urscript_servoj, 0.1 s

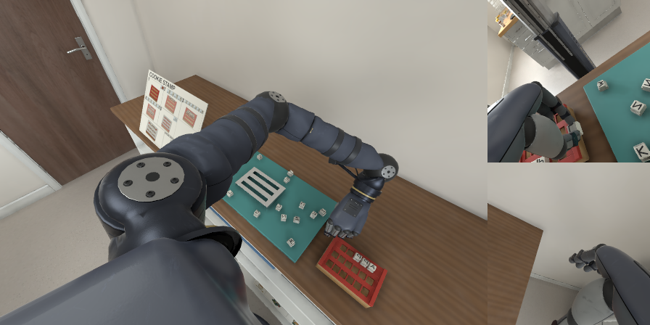R joints 114 52 -75 114 84 -97 61, 486 -198 471, 0 0 -100, 100 0 0, 96, tips 15 -12 123, 21 106 124, 4 106 125, -13 107 122, -28 104 102. L joints 79 33 -104 81 119 -88 -120, 441 159 83, -4 -1 -100, 96 29 -4, 2, tips 15 -35 124, 16 -59 125, 6 -45 63, -10 -43 56, -22 -42 51. Torso joints 821. Base. Head 59 47. Camera 92 68 652, 35 58 -73, 85 -52 0
servoj([1.9843, 0.9004, -1.3084, 1.9833, 1.4697, -1.7016, 1.0580]) # right
rq_move(0) # right
set_thumb([0.015, -0.012, 0.123]) # right
set_index([0.021, 0.106, 0.124]) # right
set_middle([0.004, 0.106, 0.125]) # right
set_ring([-0.013, 0.107, 0.122]) # right
set_little([-0.028, 0.104, 0.102]) # right
servoj([1.3860, 0.5710, -1.8072, 1.4116, 2.0853, -1.5327, -2.0906]) # left
rq_move(250) # left
set_thumb([0.015, -0.035, 0.124]) # left
set_index([0.016, -0.059, 0.125]) # left
set_middle([0.006, -0.045, 0.063]) # left
set_ring([-0.010, -0.043, 0.056]) # left
set_little([-0.022, -0.042, 0.051]) # left
set_torso([0.821])
set_base([0.000, 0.000, 0.0000])
set_head([1.0249, 0.8227])

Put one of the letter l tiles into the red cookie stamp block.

servoj([1.9847, 0.8998, -1.3082, 1.9833, 1.4703, -1.7019, 1.0589]) # right
servoj([1.3727, 0.4282, -1.7932, 1.2818, 2.1003, -1.5414, -2.0815]) # left
rq_move(255) # left
set_thumb([0.016, -0.047, 0.120]) # left
set_index([0.018, -0.049, 0.121]) # left
set_base([0.000, 0.000, 0.0003])
set_head([1.0237, 0.8225])
